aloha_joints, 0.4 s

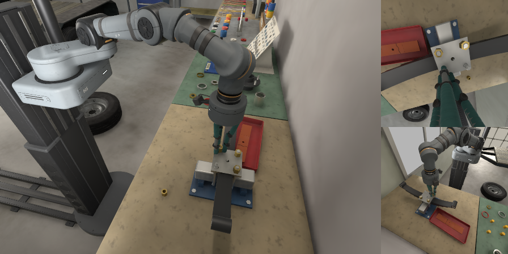R joints -46 68 68 41 -25 84 -73, 641 -79 164, -1 0 -100, 45 -89 0, 18. Torso joints 889. Base. Camera 633 -539 669, -14 72 -68, 98 21 2
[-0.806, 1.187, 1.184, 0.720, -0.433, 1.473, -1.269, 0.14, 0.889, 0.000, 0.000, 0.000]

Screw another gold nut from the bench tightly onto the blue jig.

[-0.840, 1.223, 1.230, 0.607, -0.472, 1.562, -0.406, 0.11, 0.885, 0.000, 0.000, 0.000]
